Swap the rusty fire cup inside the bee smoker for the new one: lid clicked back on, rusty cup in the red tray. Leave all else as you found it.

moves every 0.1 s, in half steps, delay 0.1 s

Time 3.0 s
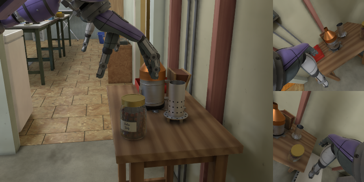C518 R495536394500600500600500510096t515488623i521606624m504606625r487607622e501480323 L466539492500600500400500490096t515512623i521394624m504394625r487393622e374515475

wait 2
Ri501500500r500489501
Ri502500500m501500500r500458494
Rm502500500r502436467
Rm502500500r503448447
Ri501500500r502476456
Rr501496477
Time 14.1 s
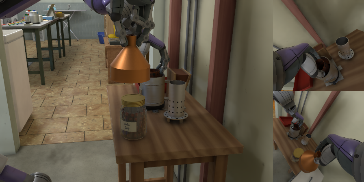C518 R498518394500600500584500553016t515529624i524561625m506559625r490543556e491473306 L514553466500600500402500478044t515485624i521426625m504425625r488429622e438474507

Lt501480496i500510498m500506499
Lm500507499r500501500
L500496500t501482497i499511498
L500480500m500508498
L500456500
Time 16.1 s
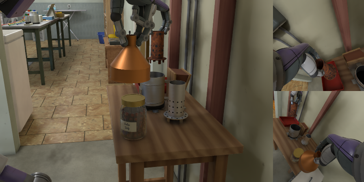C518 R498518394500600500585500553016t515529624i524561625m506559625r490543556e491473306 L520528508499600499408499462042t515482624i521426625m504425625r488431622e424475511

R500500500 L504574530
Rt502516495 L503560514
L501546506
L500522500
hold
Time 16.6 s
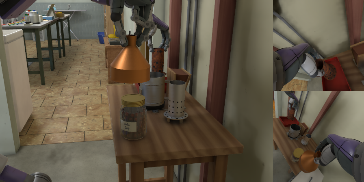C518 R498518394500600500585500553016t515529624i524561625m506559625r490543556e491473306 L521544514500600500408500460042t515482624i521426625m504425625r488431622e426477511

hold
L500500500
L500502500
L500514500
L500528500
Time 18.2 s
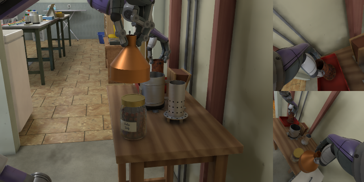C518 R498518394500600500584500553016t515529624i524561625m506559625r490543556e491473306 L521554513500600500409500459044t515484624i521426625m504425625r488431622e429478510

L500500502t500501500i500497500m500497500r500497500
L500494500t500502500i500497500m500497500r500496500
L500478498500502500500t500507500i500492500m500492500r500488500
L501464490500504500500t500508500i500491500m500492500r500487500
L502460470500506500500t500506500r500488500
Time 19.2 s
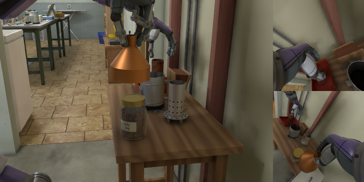C518 R498518394500600500585500553016t515529624i524561625m506559625r490543556e491473306 L524545489500600500404500471063t515493624i521414625m504414625r488414622e432473509

L513500393500514500500
L513500393500514500500
L513500395498514502500
L513500395498514500500
L513502393500514500500
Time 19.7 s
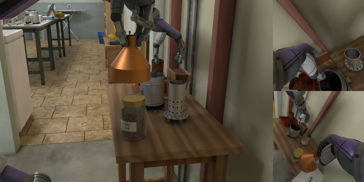C518 R498518394500600500585500553016t516529624i524561625m506559625r490543556e491473306 L527545462500600500401500483063t515493624i521414625m504414625r488414622e448467501

L513504397500514500500
L512506409500514500500e553496462
L509508420498512500500
L507514442498508500500
L505518460
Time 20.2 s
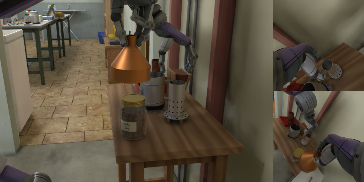C518 R498518394500600500585500553016t516529624i524561625m506559625r490543556e491473306 L530547439500600500400500494063t515493624i521414625m504414625r488414622e462466491

L504512480
hold
hold
L500514502t500496500i500503500m500503500r500503500
L500528500t500494500i500505500m500505500r500505500
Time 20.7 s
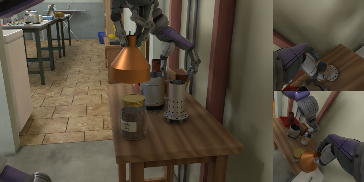C518 R498518394500600500584500553016t516529624i524561625m506559625r490543556e491473306 L530550437500600500400500494061t515491624i521416625m504416625r488415622e464467489

L500532500i500505500
L498526500t500495500i500505500m500505500r500505500
L498516502t500496500i500505500m500505500r500505500
Lt500496500i500505500m500505500r500505500
Lt500496500i500505500m500505500r500505500
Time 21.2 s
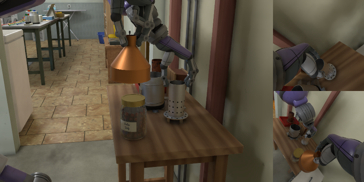C518 R498518394500600500585500553016t516529624i524561625m506559625r490543556e491473306 L530555437500600500400500494047t515485624i521423625m504423625r488422622e465470489

Lt500496500i500505500m500505500r500505500
Lt500501500i501500500m501500500r500506500
Lt500493499i500503499m500501499r500504500
Lt501485498i500506499m500502499
Lt501480496i499510498m500505498
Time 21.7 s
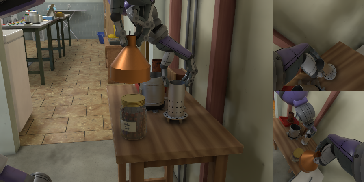C518 R498518394500600500585500553016t516529624i524561625m506559625r490543556e491473306 L530555437500600500400500494043t515483624i521425625m504424625r488429622e465470489

hold
Rt501516495 Li499512498m500508498r500502500
L500496500m500508499
L500480500
L500460498t501482497
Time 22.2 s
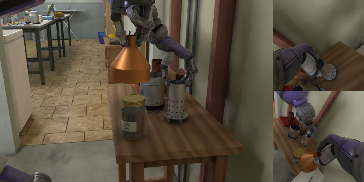C518 R498518394500600500585500553016t515530624i524561625m506559625r490543556e491473306 L530553437500600500400500494042t515482624i521425625m503425625r488431622e465469489

L500442498
L500426500500498500500
L498412506500494500500
L493404513500492500500e465458511
L484408527500492500500e456466518
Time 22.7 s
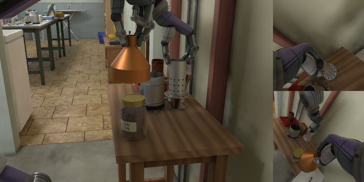C518 R498518394500600500584500553016t515530624i524561625m506559625r490543556e491473306 L530533438501600500400501490042t515482624i521425625m503425625r488431622e459459491

L477420540500490502500e448476528
L467440557500490502500
L458464569502492500500
L456486577502492500500
L458502575500492500500
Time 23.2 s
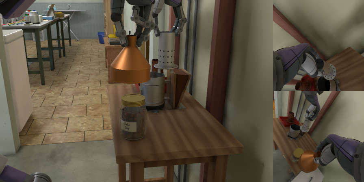C518 R498518394500600500584500554016t515530624i524561625m506559625r490543556e491473306 L520519454500600500402500482042t515482624i521425625m503425625r488431622e441458501

L465514565500492500500
L472518550
L481522533500496502500
L491522515
L496514506
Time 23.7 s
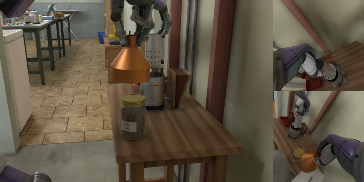C518 R498518394500600500585500553016t515530624i524561625m506559625r490543556e491473306 L514524466500600499403500478042t515482624i521425625m503425625r488431622e431466508

L500504502502500500500
L500500500
hold
hold
L500506500
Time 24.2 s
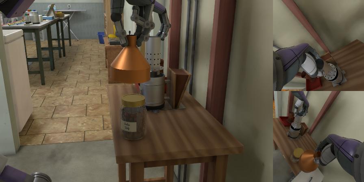C518 R498518394500600500585500553016t515530624i524561625m506559625r490543556e491473306 L513525466500600500403500478042t515482624i521425625m503425625r488431622e431466508

L500514500
L500520500
L500520500
L500522500
L500524500
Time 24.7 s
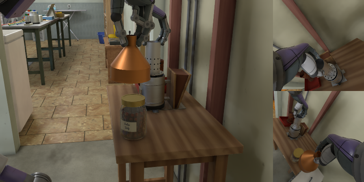C518 R498518394500600500584500553016t515530624i524561625m506559625r490543556e491473306 L514530466500600500402500478042t515482624i521425625m503425625r488431622e432467508

L500530500
L498538500
L500550500
L500562500
L500564500e518526499
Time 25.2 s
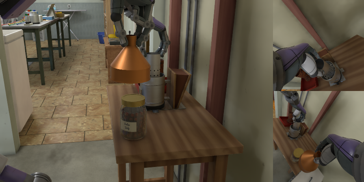C518 R498518394500600500585500553016t515530624i524561625m506559625r490543556e491473306 L513544466500600501402500478042t515482624i521425625m503425625r488431622e435470508

L500558502e516526499
L498544502e510512499
L498532500e508508499
L500512498
hold
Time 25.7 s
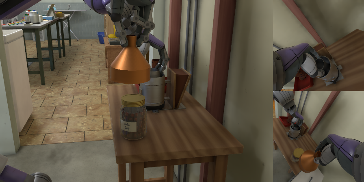C518 R498518394500600500584500553016t515530624i524561625m506559625r490543556e491473306 L513553466500600500402500478042t515482624i521425625m503425625r488431622e438474507

hold
L500504500t501486498i500508499m501505499
Lt500495500i500503500m500502500
Lt500501500i500499500m500499500r500499500
R502500504 Lt500501500i500499500r500498500
R504500522 L500502502t500501500i500498500m500498500r500497500
R508498545 L500496502t500502500i500497500m500497500r500497500
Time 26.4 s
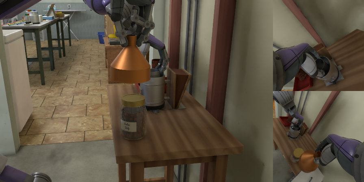C518 R498518395500600500585500553016t515530624i524561625m506559625r490543556e492473308 L513553466500600500402500478046t515484625i521424625m503424626r488430622e438474507

R515498565 L498480504500498500500t500506500i500494500m500494500r500493500
R517500580 L496462506500494500500t500510500i500489500m500490500r500486500
R519500590502498500500 L489446517500492500500t500514500i500485500m500486500r500484501
R520498598 L481438533500490500500t500512500i500488500m500488500r500484500
R522500604500498498500 L470442552500488500500r500489499
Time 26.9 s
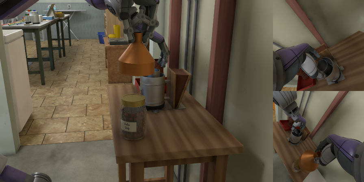C518 R503518418500600500584500554016t515530624i524561625m506560625r490543556e497473329 L511542470500600500404500472075t515498625i521408626m503409626r488412623e430473509

R522502602 L458454567500488500500
R522504604502498498500 L451466578500488500500m501499500
R522506602502498498500 L449478584500486500500r500499500
R522512600 L449488586500486502500
R522516598502498498500 L449496584500486502500e429576490
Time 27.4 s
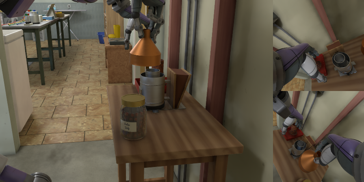C518 R509520445500600500583500555016t515530624i524561625m506560625r490543556e496474355 L499534491500600500408500461080t515501625i521406625m504406626r488405621e407491513

R520522594 L451500578500488500500e437562485
R519528584502498496500 L458500569502490500500e453548484
R515536565 L467500554502492500500
R512538547 L479500538500494500500
R508534527 L488500521500496500500
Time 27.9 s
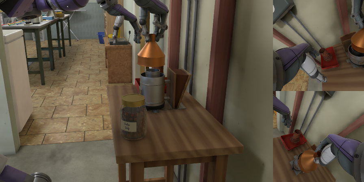C518 R513528465502600500582499557016t515530624i524561625m506560625r490543556e490480375 L488534507500600500412500453080t515501625i521406625m504406626r488405621e394504509

R503528510
R502514502
hold
R500500500
hold
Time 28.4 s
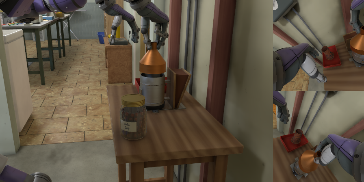C518 R514532467502600501582498557016t515530624i524561625m506560625r490543556e489482376 L488534508500600500412500452080t515501625i521406625m504406626r488405621e394504509

Rt503519494i498489497
R500506500498500500500t503521493i498488496m499492497
R500514500496500498500
R498516500t503521492
R498516500
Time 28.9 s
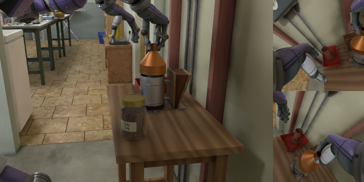C518 R514534467503600499582498557015t515530624i524561626m506559625r490543556e489483377 L488534508500600500412500452080t515501625i521406625m504406626r488405621e394504509

R500516500
R500516500e500518502
R500516500e500524500
R500518500e500524500
R500526500
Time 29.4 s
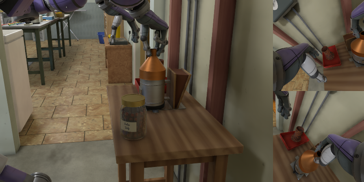C518 R514538467503600500582498557015t515530624i524561625m505559625r490543556e489487377 L488534508500600500412500452080t515501625i521406625m504406626r488405621e394504509

R500534500
R498534500t502521493m500492496
L502502502
hold
hold
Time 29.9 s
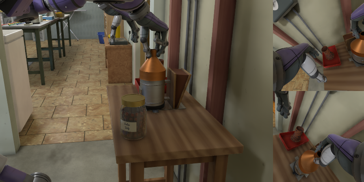C518 R514539467504600500582496557015t515528624i524559625m505558622r490543556e489488377 L488534508501600500412500452080t515501625i521406625m504406626r488405621e394504509

R498512498
R498498498
R498496500
hold
hold
hold
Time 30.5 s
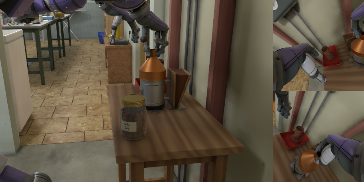C518 R514539467503600499582498557016t515529624i524560626m505559624r490543556e489488377 L488534508500600500412500452080t515501625i521406625m504406626r488405621e394504509

Rt501516496i498492498m500493498
R500500500t500506499i499497499m500498499
Rt500499500i500501500m500501500
Rt500499500m500502500
Rt500498500i500502500m500502500
Rt500498500i500502500m500503500
Rt500495499i500507499m500507500r500499502
Rt500490500i500513500m500513501r500499505
Rt500486500i500517500m501517501r500497506
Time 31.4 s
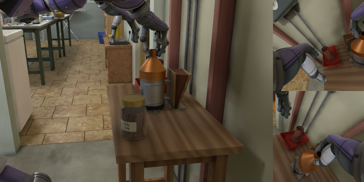C518 R514539467503600499582498557030t515522624i524568625m505567624r490542558e489488377 L488534508500600500412500452080t515501625i521406625m504406626r488405621e394504509

Rt500483500i500518500m501519501r500498507
Rt500482500i500518500m501519500r500499505
Rt500486500i500514500m500516500r500500504
Rt500492500
Rm500504500
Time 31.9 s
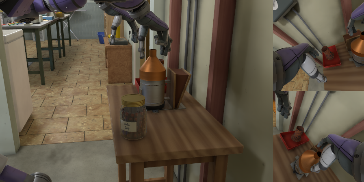C518 R514539467503600499582498557078t515500624i524593626m506593625r490540566e489488377 L488534508500600500412500452080t515501625i521406625m504406626r488405621e394504509

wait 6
R500498500
R500482500
R498462498
R491446489
R482438476500500502500
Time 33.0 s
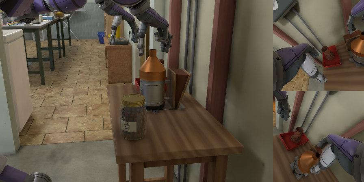C518 R513533466503600499582498557080t515499624i524594626m506594625r490540566e490484376 L488534508500600500412500452080t515501625i521406625m504406626r488405621e394504509

R468446455
R455462436500500504500
R450480428502500504500
R449492432e519476437
R457498442e512476451
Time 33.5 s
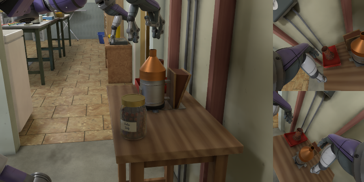C518 R503523452501600501582498557080t515499624i524594626m506594625r490540566e495477361 L488534508500600500412500452080t515501625i521406625m504406626r488405621e394505509

R469500457498500504500e507484466
R484500477
hold
hold
hold
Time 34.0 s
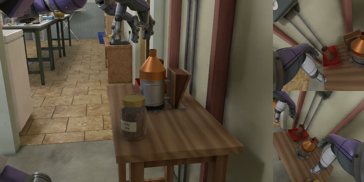C518 R497522444500600500582500557080t515499624i524594626m506594625r490540566e496475356 L488534508500600500412500452080t515501625i521406625m504406626r488405621e394505509

hold
hold
hold
hold
hold
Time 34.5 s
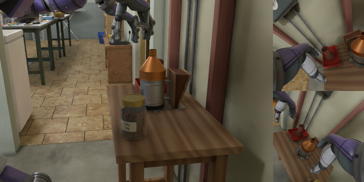C518 R497523444500600500582500557080t515499624i524594626m506594625r490540566e496475356 L488534508500600500412500452080t515501625i521406625m504406626r488405621e394505509

hold
hold
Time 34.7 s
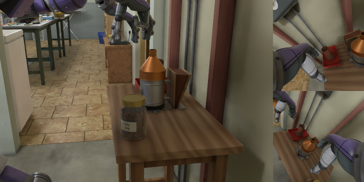C518 R497523444500600500582500557080t515499624i524594626m506594625r490540566e496475356 L488534508500600500412500452080t515501625i521406625m504406626r488405621e394505509

hold
hold
hold
hold
hold
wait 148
done
